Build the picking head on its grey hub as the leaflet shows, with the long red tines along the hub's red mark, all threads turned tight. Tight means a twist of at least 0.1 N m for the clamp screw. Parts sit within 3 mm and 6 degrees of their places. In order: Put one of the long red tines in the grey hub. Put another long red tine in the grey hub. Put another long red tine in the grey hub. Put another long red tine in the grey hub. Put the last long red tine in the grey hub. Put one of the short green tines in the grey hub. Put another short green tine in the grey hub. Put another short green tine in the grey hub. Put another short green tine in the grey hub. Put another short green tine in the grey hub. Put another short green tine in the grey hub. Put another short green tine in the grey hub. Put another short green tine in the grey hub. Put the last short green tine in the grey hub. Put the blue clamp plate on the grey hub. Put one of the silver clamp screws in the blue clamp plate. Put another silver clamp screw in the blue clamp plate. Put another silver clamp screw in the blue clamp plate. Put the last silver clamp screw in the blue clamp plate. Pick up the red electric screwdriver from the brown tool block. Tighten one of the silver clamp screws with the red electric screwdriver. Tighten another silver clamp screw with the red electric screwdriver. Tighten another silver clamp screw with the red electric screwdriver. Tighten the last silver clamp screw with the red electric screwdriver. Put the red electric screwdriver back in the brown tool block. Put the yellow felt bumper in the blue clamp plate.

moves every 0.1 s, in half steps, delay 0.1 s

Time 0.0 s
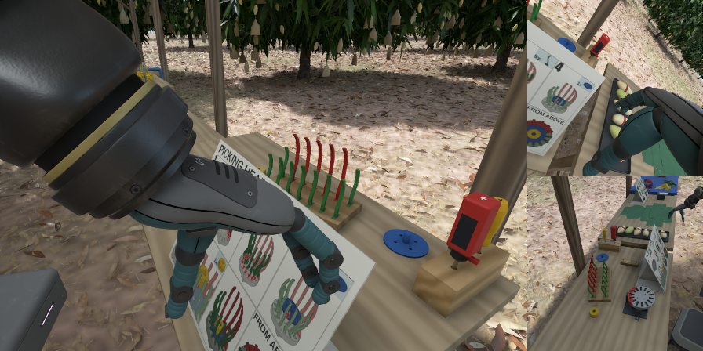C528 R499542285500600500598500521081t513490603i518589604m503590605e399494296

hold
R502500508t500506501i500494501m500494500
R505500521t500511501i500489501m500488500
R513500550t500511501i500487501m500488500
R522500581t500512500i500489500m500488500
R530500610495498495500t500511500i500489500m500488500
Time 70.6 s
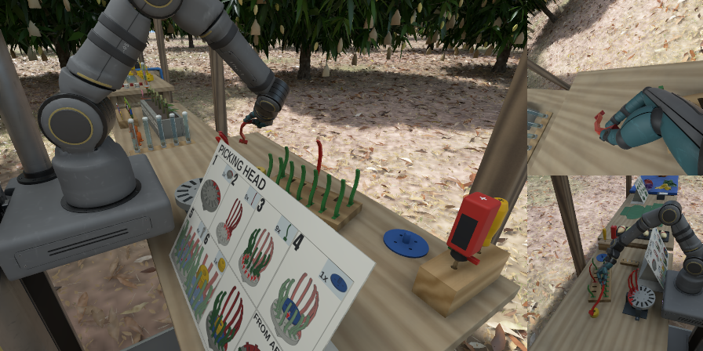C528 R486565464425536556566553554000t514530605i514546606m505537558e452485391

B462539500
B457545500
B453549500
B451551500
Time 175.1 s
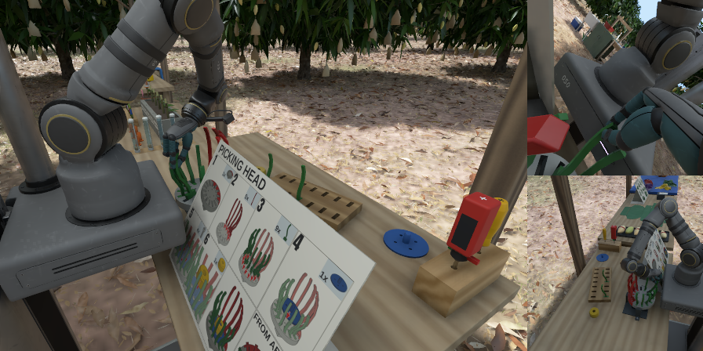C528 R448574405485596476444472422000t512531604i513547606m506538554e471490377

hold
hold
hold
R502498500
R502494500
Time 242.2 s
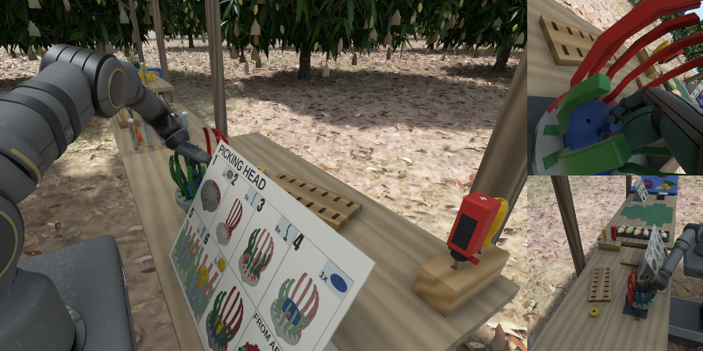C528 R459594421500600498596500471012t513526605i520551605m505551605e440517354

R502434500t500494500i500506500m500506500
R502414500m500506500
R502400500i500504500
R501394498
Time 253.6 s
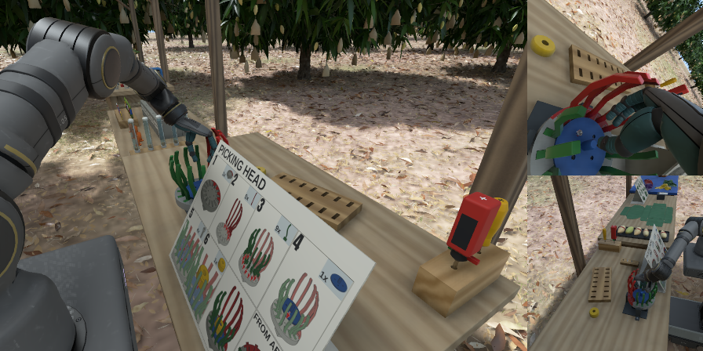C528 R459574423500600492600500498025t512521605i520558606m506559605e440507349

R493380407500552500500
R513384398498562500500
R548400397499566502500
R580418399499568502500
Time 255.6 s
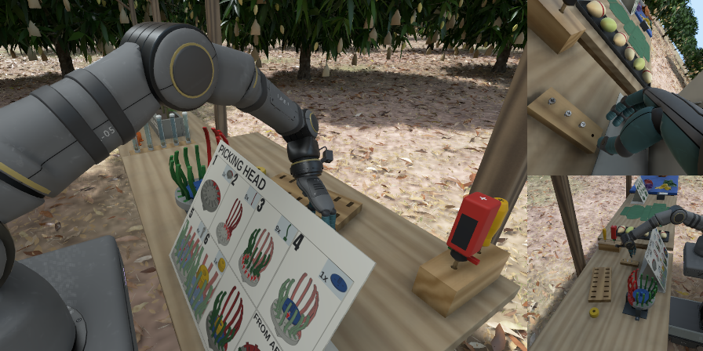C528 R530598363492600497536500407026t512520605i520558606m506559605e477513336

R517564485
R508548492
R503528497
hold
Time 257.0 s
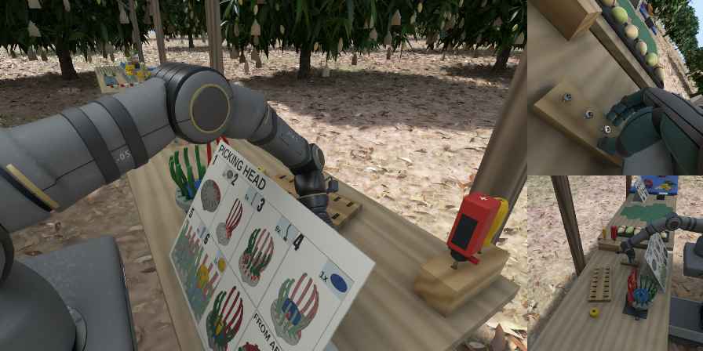C528 R532610362492600497536500407026t512520605i520558606m506559605e479521338

hold
R502500500t501504500i500496500m500497500
R502502500t501507500i500494500m500495500
Ri500494500m500495500
R500500498t500505500i500493500m500495500
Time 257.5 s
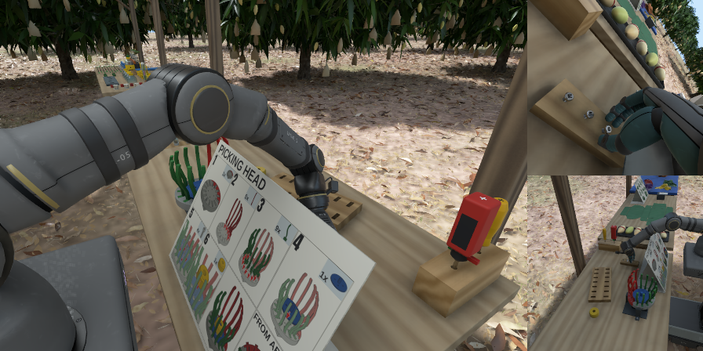C528 R532611362492600497536500407016t513526605i520553606m506555605e479522338

Rt500505500i500493500m500495500
Rt500505500i500493500m500495500
Rt500505500i500493500m500495500
Rt500501500i500497499m500495500
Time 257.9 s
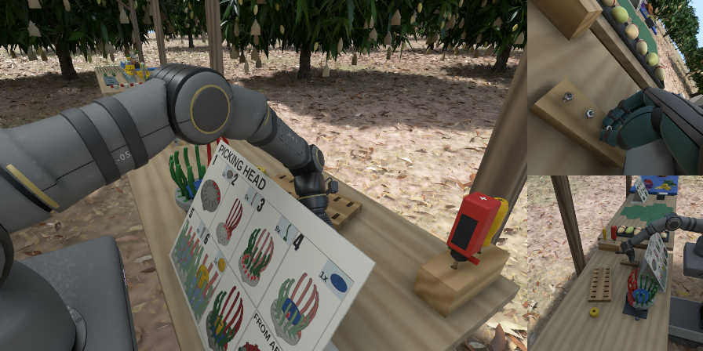C528 R532611362492600497536500407005t513530605i521547606m506549606e479522338

R500488500t500502499i499496498m500499499
R500476500t500503499i499497499
R500460500
R498450500i500499500
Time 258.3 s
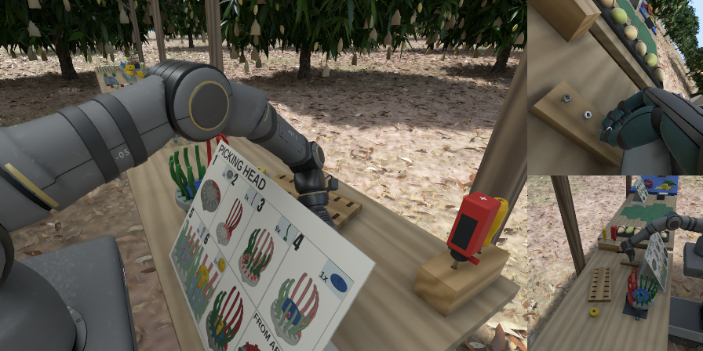C528 R532608362492600497536500407005t513530605i520545606m506549605e479519338

R496430507500496500500e493458489
R489408515498492500500
R480384526500482500500
R468368537500472500500
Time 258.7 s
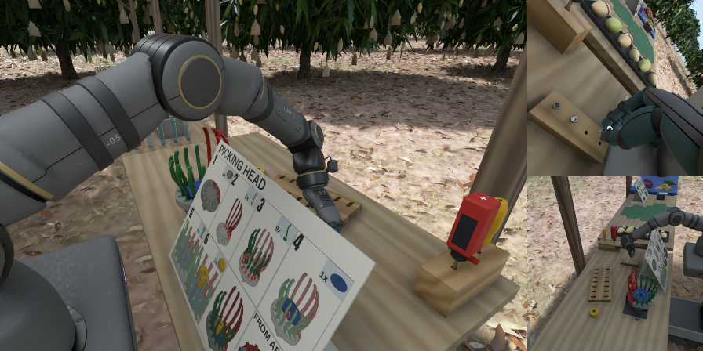C528 R531593364492600496540500408004t513530605i521545606m506549605e476510336

R454362547500462500500
R441366554498454500500
R427376562498452500500
R414388567499450502500
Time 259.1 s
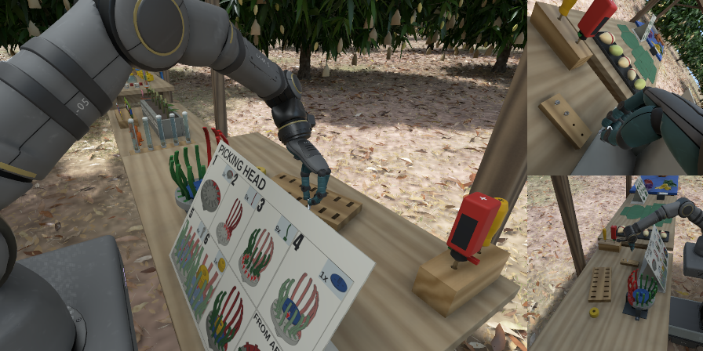C528 R521570373494600494562500421004t513530605i521545606m506549605e466497333

R403404572500450500500
R391418575500450500500
R383436577500450500500
R376448581500452502500
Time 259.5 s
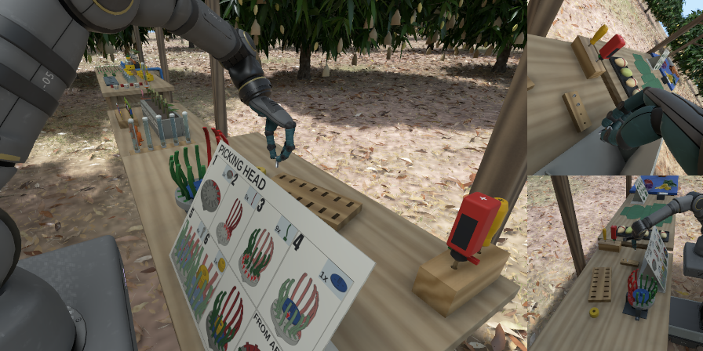C528 R503555386496600493582499443004t513530605i521545606m506549605e456489331

R374464579500452502500e461492508
R370476582500452500500e465500515
R370496580500454500500e465510525
R372514580500458500500
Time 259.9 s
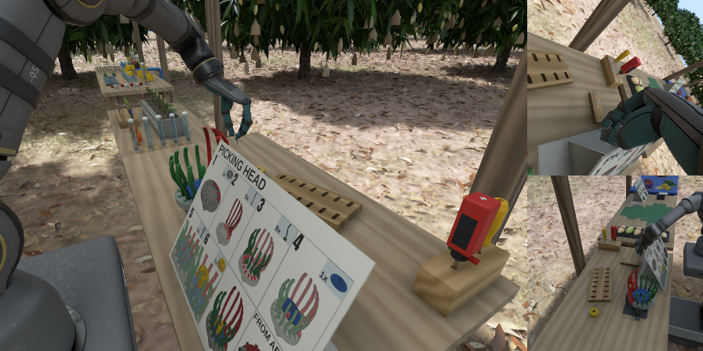C528 R481550401498600491595499469004t513530605i521545606m506549605e449488333

R380542573500468502500
R394570564500478502500
R421604549
R445626535
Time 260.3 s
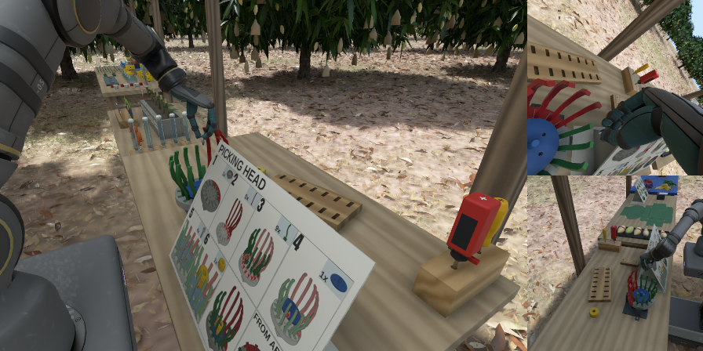C528 R462561412499600491599500484004t513530605i521545606m506549605e443496342

R471628518
R487616507
R498594500
R502576500
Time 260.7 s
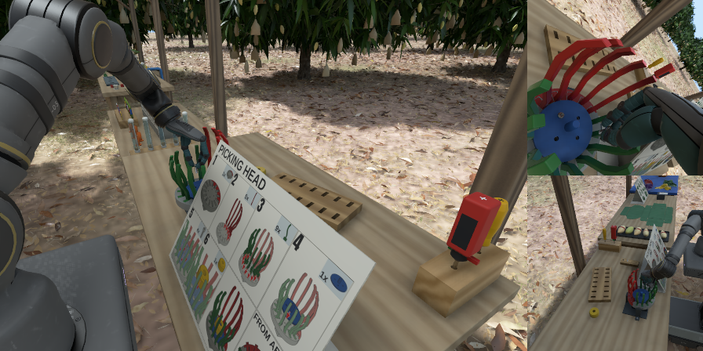C528 R458581415499600491599500484004t513530605i521545606m506549605e441505348

R502558500
R504544499
R503528497
hold
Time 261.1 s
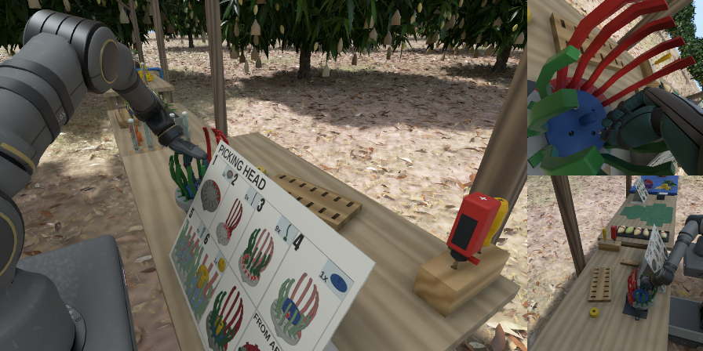C528 R458590415499600491599500484004t513530605i521545606m506549605e441509350

R501502498
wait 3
R502502501
R503506503
R503508503
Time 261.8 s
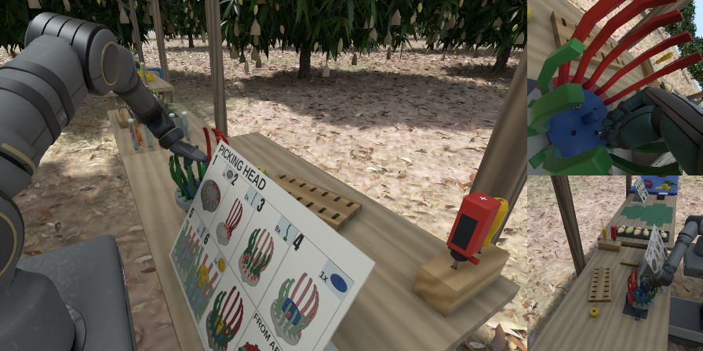C528 R458591415499600491599500484004t513530605i521545606m506549605e441509351

R502508501
R502506500
R501506498
R500504498
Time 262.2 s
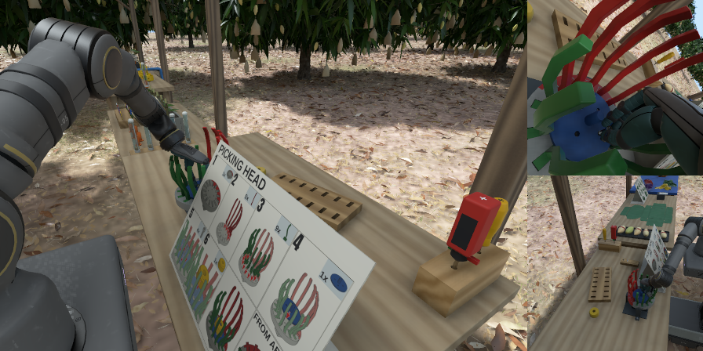C528 R458593416499600491599500484004t513530605i521545606m506549605e441510351

hold
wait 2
R504500499
R504502499
R504506499
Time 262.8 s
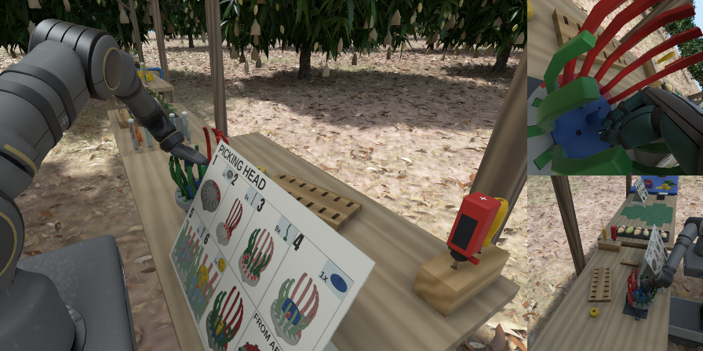C528 R458593415499600491599500484004t513530605i521545606m506549605e441511351

R501508498
hold
hold
hold
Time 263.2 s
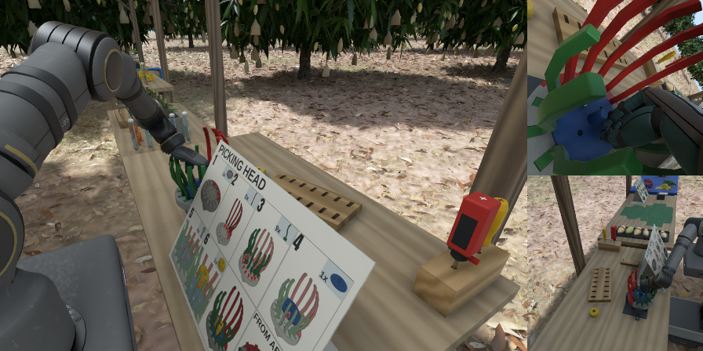C528 R458595415499600491599500484004t513530605i521545606m506549605e441511351

R502500500t501502499m500499500
Rt500501500i500499500m500499500
R502502500t500499500i500501500m500501500
R502498500t500498500i500501500m500502500
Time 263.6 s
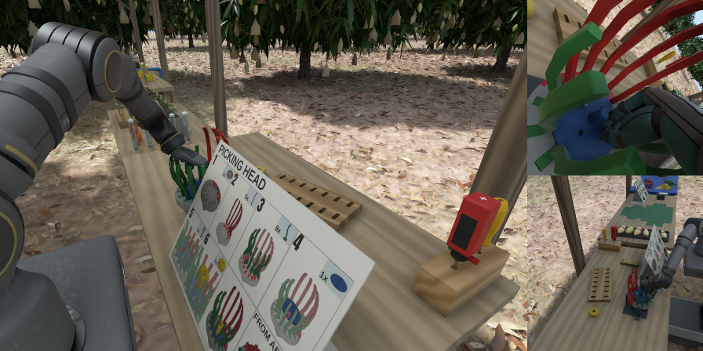C528 R458595415499600491599500484005t513529605i521545606m506549605e441511352

R501486498t500498500i500503500m500503500
R501466498t500497500i500503500m500503500
R501440498t500495500i500510500m500506500e507472486
R501416498t500492500i499512500m500509500e507464480
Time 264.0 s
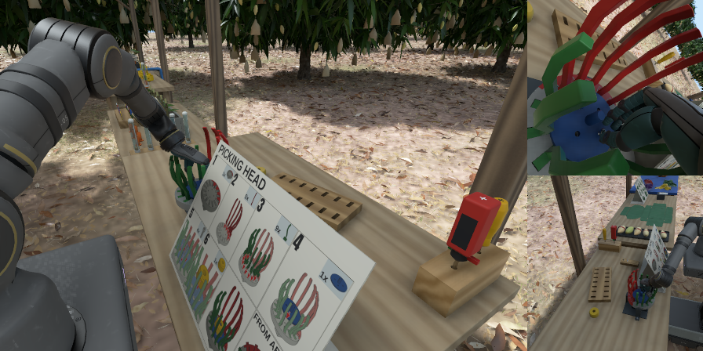C528 R458590415499600491599500484013t512526605i521550606m506553605e441509350

R500394494i499509499m500506500
R500382485m500502500
R514382474
R534392465500502500500
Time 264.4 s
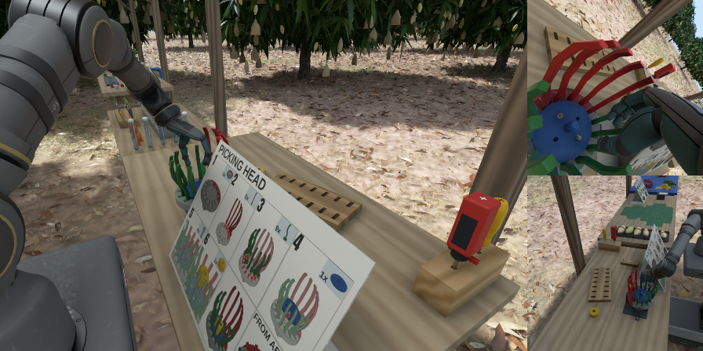C528 R458571414499600492599500484026t512520605i520558605m506559605e442500345

R567416454500510500500
R594444447500522500500
R620476443498536500500
R634498444498544500500
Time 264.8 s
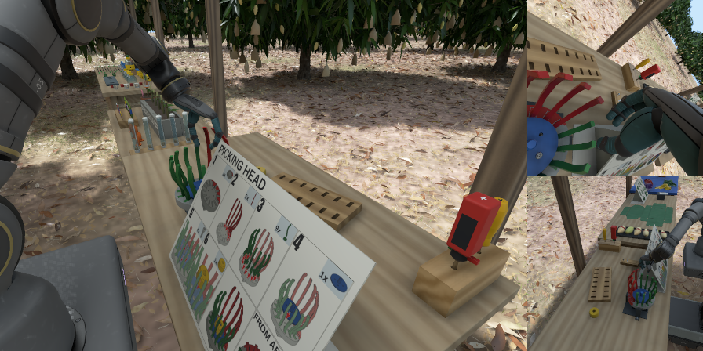C528 R472560405498600492597500474026t512520605i520559605m506558605e446492337

R640518442498550500500
R640528442500550500500
R638538441500552498500
R636546441500550498500
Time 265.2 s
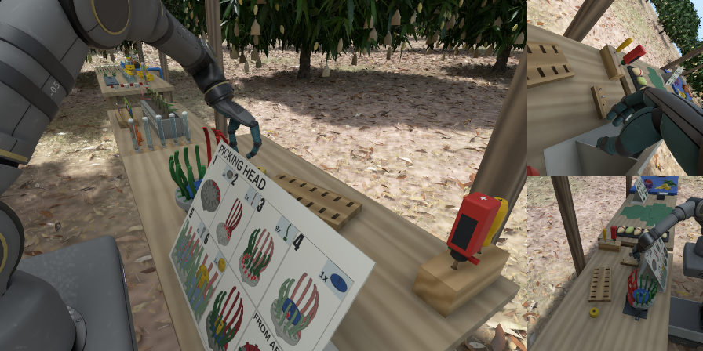C528 R496564396495600493585500447026t512520605i520559605m506558605e455495338

R631554440500548500500
R627562437500542500500e567554504
R619570433502530500500e565546496
R612578430e562540491
